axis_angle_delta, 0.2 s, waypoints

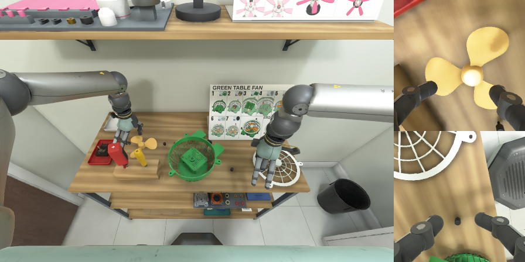R 431 -248 150, 1 1 -100, -98 21 0, 34, tips 0 -27 145, 23 103 129, 0 25 147, -23 100 132. L 595 318 88, -9 5 -99, 87 -49 -10, 57, tips 0 43 145, 23 -102 129, 0 -32 147, -23 -102 129. Base. Head 0 50. Camera 133 0 699, 64 0 -77, 0 -100 0

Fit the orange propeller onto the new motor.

right position: 0.0 0.0 0.0; gripper: 3.3; thumb: 0.0 0.0 0.0; index: 0.0 0.0 0.0; middle: 0.0 0.1 -0.1; ring: 0.0 0.3 -0.3
left position: 1.0 -1.0 -1.1; rotation: 0.02 0.05 -1.00 1.5; gripper: 4.6; thumb: 0.0 -1.0 0.0; index: 0.0 0.0 0.0; middle: 0.0 0.3 0.0; ring: 0.0 0.0 0.0
base: 0.0 0.0 0.0
